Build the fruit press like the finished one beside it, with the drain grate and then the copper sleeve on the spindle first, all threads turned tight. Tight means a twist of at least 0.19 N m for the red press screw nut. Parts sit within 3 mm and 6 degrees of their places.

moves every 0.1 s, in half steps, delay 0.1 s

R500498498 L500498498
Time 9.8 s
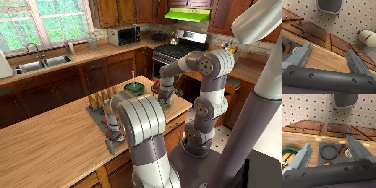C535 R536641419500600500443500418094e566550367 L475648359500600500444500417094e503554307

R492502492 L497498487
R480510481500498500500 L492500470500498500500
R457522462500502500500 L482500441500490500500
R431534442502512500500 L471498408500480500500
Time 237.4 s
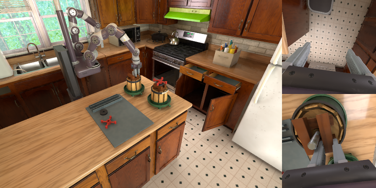C535 R489669578499600500580500559023e442560580 L380629696500600500439501579094e334533660

hold
R498498502
hold
hold
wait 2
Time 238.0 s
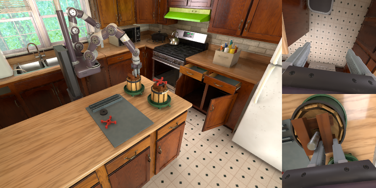C535 R489669579499600500580500559023e442560580 L380629696500600500439501579094e334533660

R496498499
hold
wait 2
R496498499500498498510
R496498499500498498509
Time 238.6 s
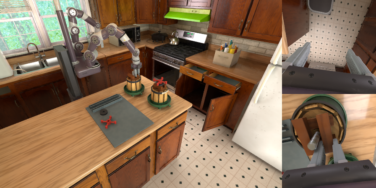C535 R489669579499600501581500559023e442560580 L380629696500600500439501579094e334533660

R496496499500500500500
hold
R498490500
R498478500
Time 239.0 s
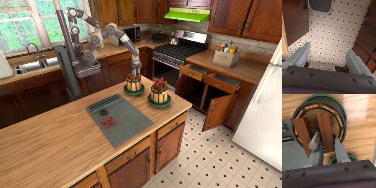C535 R489669578500600501580500560032e442560579 L380629696500600500439501579094e334533660

R498466500
R496456501
R494454499500502500500
R491456496500504500500
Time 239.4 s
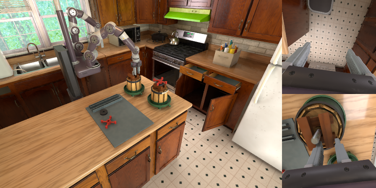C535 R489663578500600501580500560032e439557579 L380629696500600500439500579094e334533660

R481462484500508500500
R463468465500514500500
R444476447500518500500
R427484431500518500500
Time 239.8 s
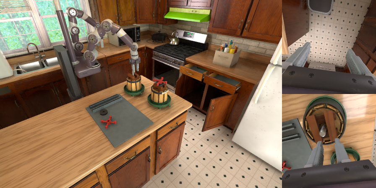C535 R485655575500600501584499555032e433551578 L380629696500600500439501579094e334533660

R417492422500518502500
R414500417500518502500
R416510418500518502500
R420518417500518502500
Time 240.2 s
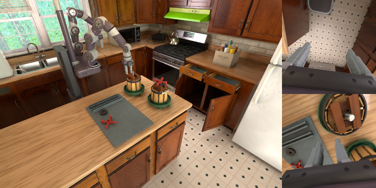C535 R469653559500600501590499543032e422546571 L380629696500600500439501579094e334533660

R424528416498518502500
R426536416498518502500
R428542417498518502500
R430548417498518502500
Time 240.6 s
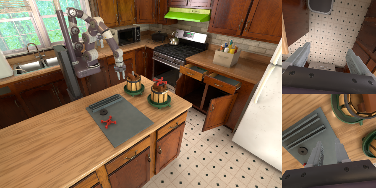C535 R454659542500600502595499531032e417546563 L380629696500600500439501579094e334533660

R432554417498518502500
R436556418498518502500
R438558421498518502500
R440560421498518500500
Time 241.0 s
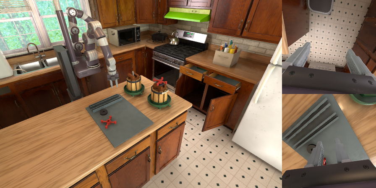C535 R440670525500600502598500518032e416552549 L380629696500600500439501579094e334533660

R440564421498518500540
R442564422498518502540
R443566424498518502539
R445570426498518502500
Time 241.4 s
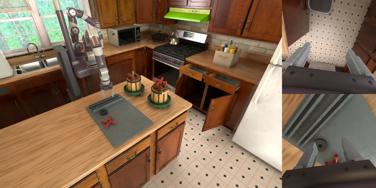C535 R428683508501600502600499505072e413563533 L380629696500600500439501579094e334533660

R451568436498518502500
R461562453498518502500
R476558470496514501500
R488554487496510499500
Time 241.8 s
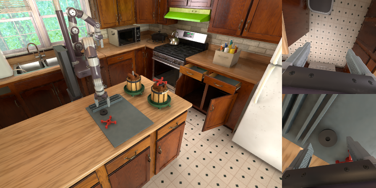C535 R418697495500600502600500492088e408576521 L379629696500600500439501579094e334533660

R496544499
R500528502
R500512500
R500504502
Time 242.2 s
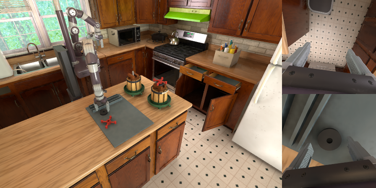C535 R417706493500600501599500488088e408584517 L379629696500600500439501579094e333533660

hold
hold
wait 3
R502498502
R503498503
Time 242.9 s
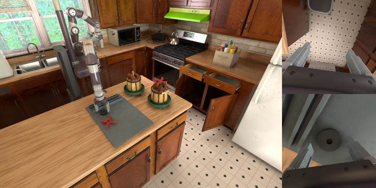C535 R417707493500600501599500488088e408584516 L379629696500600500439500579094e334533660

hold
hold
hold
R500506502
R499514504
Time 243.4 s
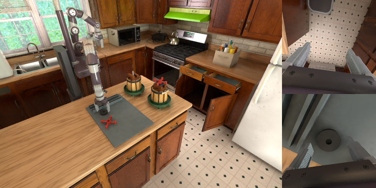C535 R417707493500600501599500488088e409584517 L379629696500600500439500579094e334533660

R499520504
R500524502500502500500
R500516502
R499506504
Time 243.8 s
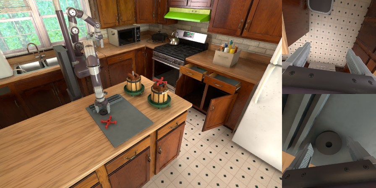C535 R418711493500600501599500487088e409588515 L379629696500600500439500579094e334533660

R500500502
hold
hold
R500498502500500500460
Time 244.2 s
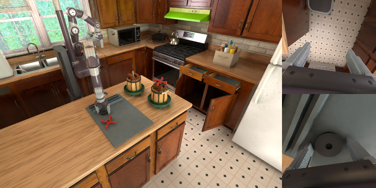C535 R417712493500600501599500487088e409589515 L379629696500600500439501579094e334533660

R500498502500500500460
R500498502500500500460
R500498502500500500490
R498498502500500500490
R498498502500500500490
R500496502
R500484502
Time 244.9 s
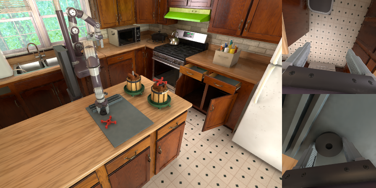C535 R417712493500600501599500487067e409589515 L380629696500600500439500579094e334533660

R500468502
R501456504500496500500
R505446513500492500500
R520436531500484500500
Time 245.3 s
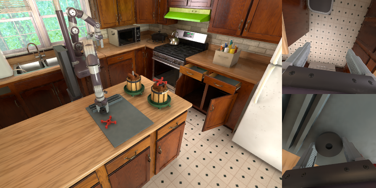C535 R418707493500600501599500488067e409585517 L379629696500600500439500579094e334533660

R534432549500478500500
R545430565500472500500
R551428575500470500500
R555430578502468500500
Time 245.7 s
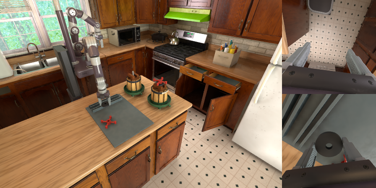C535 R424694502500600500600500503067e412572526 L379629696500600500439500579094e333533660

R555432578502468500500
R556432580502468500500
R558434582502468500500
R558436582502468498500
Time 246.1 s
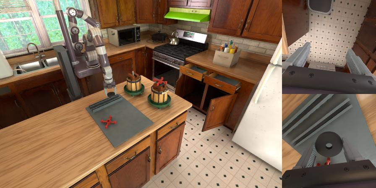C535 R436680518500600500597500525067e417559541 L380629696500600500439500579094e333533660

R556436582502470498500
R558436582502468500500
R559438585502468500500
R559444585502468498500
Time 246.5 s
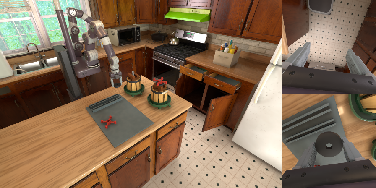C535 R448667535499600500588501547067e419550557 L380629696500600500439500579094e333533660

R559446585502468498500
R561450587502468498500
R563456588502470498500
R561466587502470500500
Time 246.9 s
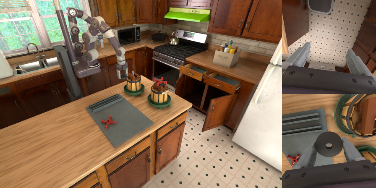C535 R460656552499600500575500566067e419545569 L380629696500600500439500579094e333533660

R557478584502468500500
R559490585500468498500
R558498582500470498500
R545504565502476498500
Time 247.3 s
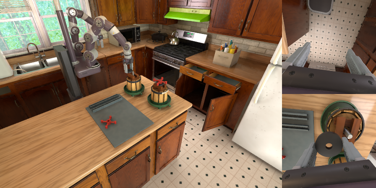C535 R473651570499600500558501581067e423546577 L380629696500600500439500579094e333533660

R531508546502482498500
R515510524
R505510507
R498506500
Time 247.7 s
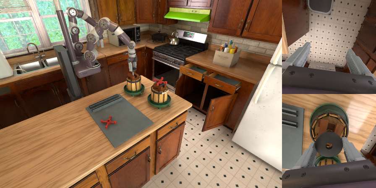C535 R480653581499600500547500588067e429549581 L380629696500600500439501579094e333533660

hold
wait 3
R496496499
hold
hold
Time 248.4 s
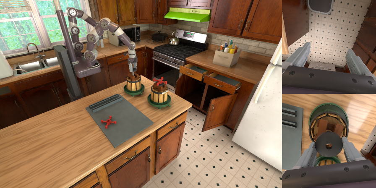C535 R481655581499600501547500588067e430550581 L380629696500600500439501579094e334533660

hold
R496496499
R494500499
R494504501
R496506501
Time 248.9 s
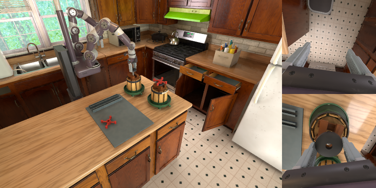C535 R480655580499600501547500588067e430550581 L380629696500600500439501579094e334533660

R498508500
R498508500
R496508499
R496506501
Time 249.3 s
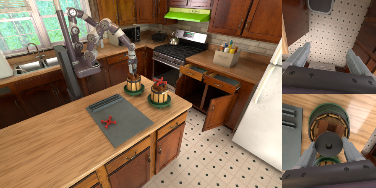C535 R480657580499600501547500588067e431551581 L380629696500600500439501579094e333533660

R496504501
hold
hold
hold
R498512500
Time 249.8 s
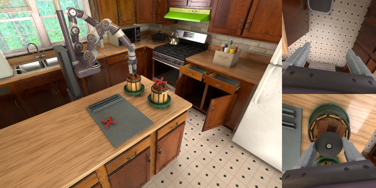C535 R480659580499600501547500588067e432551581 L380629696500600500439501579094e334533660

R498528500
R498528500
R498514500
R496506499
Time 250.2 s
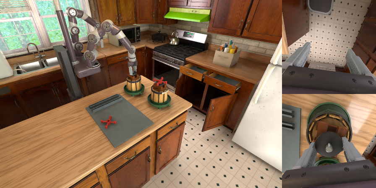C535 R480664580499600501547500588067e434554581 L380629696500600500439501579094e333533660

hold
R496498501
hold
hold
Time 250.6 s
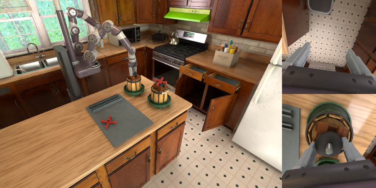C535 R480665580499600501547500588067e435555580 L380629696500600500439501579094e334533660

hold
R498498500500500500513
hold
hold
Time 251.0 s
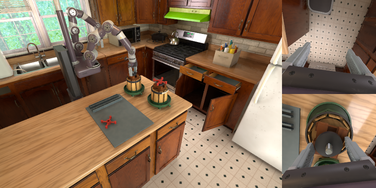C535 R480665580499600501547500588080e435555581 L380629696500600500439501579094e334533660

hold
R496490499
R496478499
R498466500
R496460501
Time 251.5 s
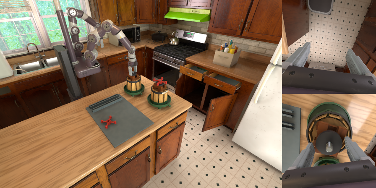C535 R480662580499600501547500588080e434554580 L380629696500600500439500579094e334533660

R495460495
R491466486500502500500
R485474464500504500500
R475482437500506500500
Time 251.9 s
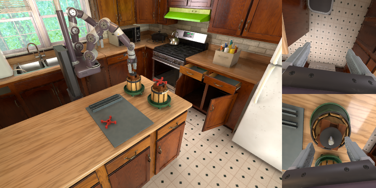C535 R479655578500600501548500588080e429550580 L380629696500600500439501579094e334533660

R466488415500508500500
R459492399500510502500
R456496392500510502500
R456500392500510500500
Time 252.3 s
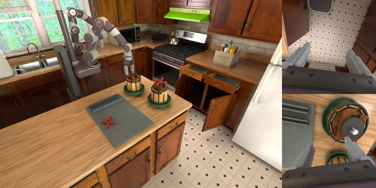C535 R472653560499600502553499585080e424547573 L380629696500600500439501579094e334533660

R456506392498510500500
R456514392498510502500
R458520394498510502500
R458526394498508502500
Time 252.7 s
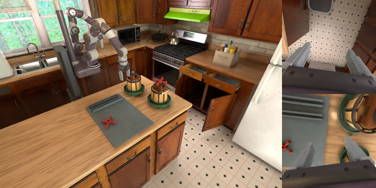C535 R464655537500600502559498581080e421548562 L380629696500600500439501579094e334533660

R458532394498508502500
R457538396498510500500
R459540399498510500500
R458544401498510502500
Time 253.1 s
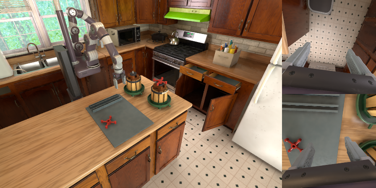C535 R455662515500600503564498576080e421553549 L380629696500600500439501579094e334533660

R460548403496510501500
R462552404496510499500
R462552404498510500480
R461554405498510500500
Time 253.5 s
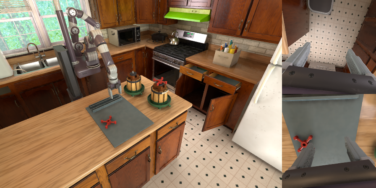C535 R447672495500600502570498572077e420563535 L380629696500600500439501579094e334533660

R461556405496508501500
R463558408496508501500
R463562410498510500500
R466564415498510500500
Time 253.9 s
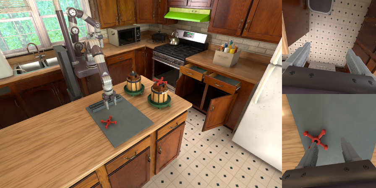C535 R440684475500600502574499567060e417577521 L379629696501600500439501579094e334533660

R470562430496510499500
R480558451496508499500
R490552473496506499500
R496550491498504502500
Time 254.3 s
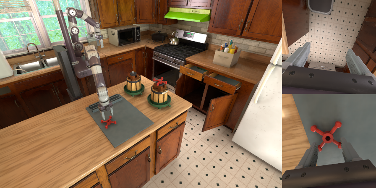C535 R434697462500600502578499562060e414594511 L379629696501600500439501579094e334533660

R500538500
R502522502
R500508502
hold
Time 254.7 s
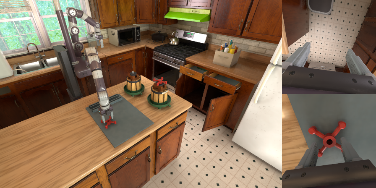C535 R434704461499600501579500561060e414602509 L379629696500600500439501579094e334533660

hold
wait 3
R502498502
hold
R501498504
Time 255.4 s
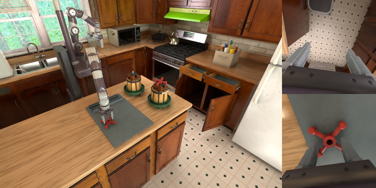C535 R434705461499600501579500561060e415602509 L379629696500600500439500579094e333533660

hold
hold
hold
R500504502
R500512502
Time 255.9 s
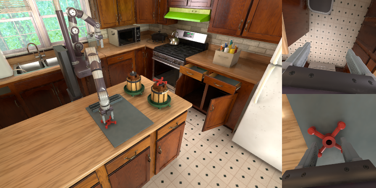C535 R435705461499600501579500561060e415602510 L379629696500600500439500579094e333533660

R500524502
R500530502498500498500
R499522504
R499512504
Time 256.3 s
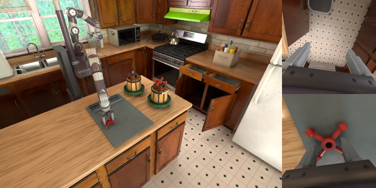C535 R435709461500600501579500561060e415606509 L379629696500600500439501579094e333533660

R500502502500500500500
R500498502500500500460
R500498502500500500460
R500498502500500500460
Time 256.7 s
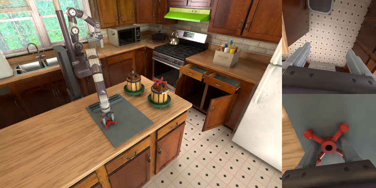C535 R435711461500600501579499561058e415607509 L379629696500600500439501579094e334533660

R500498502500500500490
R500498502500500500490
R500498502500500500490
R500496502
R500490502
R500480502
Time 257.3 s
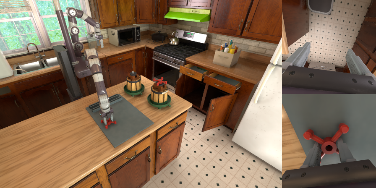C535 R434711461500600501579499561044e415607509 L379629696500600500439500579094e333533660

R500462502500498500500
R500450508500494500500
R507442524500482500500
R515438544500468500500
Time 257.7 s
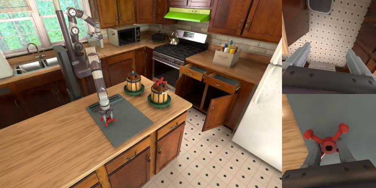C535 R435704462501600501577499564044e415601510 L379629696500600500439500579094e333533660

R524434567500456500500
R531432583500450500500
R535432592502448500500
R536432596502446500500
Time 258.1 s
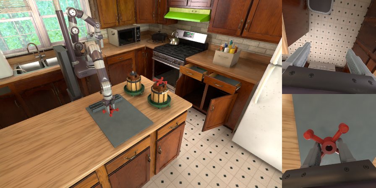C535 R440690476501600500553500585044e417584517 L379629696500600500439500579094e333533660

R534434596502446500500
R534436596502446500500
R536438596502446500500
R536440596502446500500
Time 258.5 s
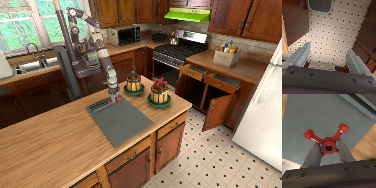C535 R448677495500600500516500599044e421568530 L380629696500600500439500579094e334533660

R536440598502446500500
R536442598502446500500
R537444600502446500500
R537446600502446500500
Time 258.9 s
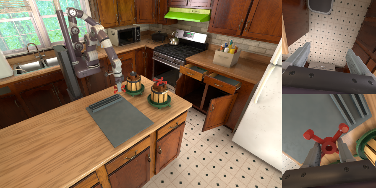C535 R456665515500600500477500597044e422557545 L380629696500600500439500579094e333533660

R537448600502446500500
R537450602502446498500
R536456604502446498500
R538460605500446500500
